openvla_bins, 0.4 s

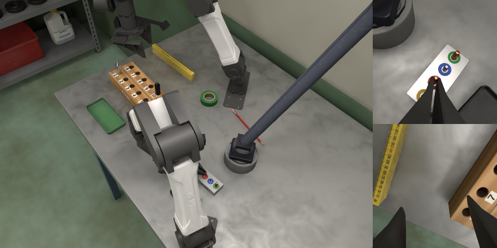R -140 -271 1117, 7 60 80, -21 79 -58, 75. L 46 136 894, 65 57 50, -28 80 -54, 5. Camera 833, 0 -61 -79

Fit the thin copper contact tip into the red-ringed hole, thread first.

128 128 128 128 128 128 255 129 129 130 128 129 127 0
